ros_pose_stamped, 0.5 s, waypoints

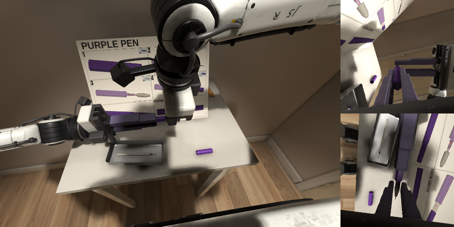R 379 -47 135, 23 0 -97, 97 0 23, 18. L 379 8 131, 0 -100 0, -9 0 100, 15. Base. Head -8 50. Camera 146 -11 433, 64 -9 -77, -14 -99 0
right_pose: {position: {x: 0.3786, y: -0.0469, z: 0.1346}, orientation: {x: 0.704, y: 0.701, z: 0.083, w: 0.082}}
right_gripper: {position: 0.0178}
left_pose: {position: {x: 0.3794, y: 0.0084, z: 0.1308}, orientation: {x: 0.707, y: -0.033, z: 0.033, w: 0.706}}
left_gripper: {position: 0.0153}
base: {forward: 0.0000, left: 0.0000, turn_left: 0.000}
head: {pan: -0.139, tilt: 0.874}

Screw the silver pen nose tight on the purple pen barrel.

right_pose: {position: {x: 0.3787, y: -0.0459, z: 0.1346}, orientation: {x: 0.703, y: 0.700, z: 0.086, w: 0.086}}
right_gripper: {position: 0.0068}
left_pose: {position: {x: 0.3797, y: 0.0085, z: 0.1309}, orientation: {x: 0.708, y: -0.003, z: 0.002, w: 0.706}}
left_gripper: {position: 0.0084}
base: {forward: 0.0001, left: 0.0000, turn_left: 0.000}
